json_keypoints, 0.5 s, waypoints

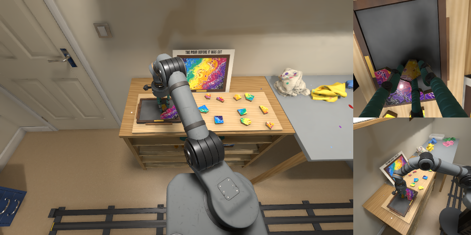R 641 239 56, 2 -1 -100, 84 54 1, 44. Base. Camera 13 167 814, 58 -2 -82, -3 -100 0
{"arm": {"points": [638.3, 240.2, 176.2, 614.1, 221.2, 55.9, 667.7, 256.0, 56.6]}, "base": [0.0, 0.0, 0.000]}

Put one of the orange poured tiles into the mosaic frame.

{"arm": {"points": [638.2, 240.2, 174.2, 616.5, 222.8, 53.9, 665.3, 254.4, 54.6]}, "base": [0.0, -0.2, 0.000]}
